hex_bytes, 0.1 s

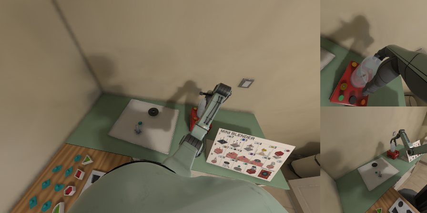R 364 620 559, 0 100 -3, 35 3 94, 105, tips 19 -8 149, 31 118 150, 8 115 151, -13 52 68. Base. Head -29 49. Camera 893, 0 76 65, 100 0 0

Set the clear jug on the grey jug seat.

80080780E8008008003598017C67FE7FA8178007FE832806800800800800800800800800
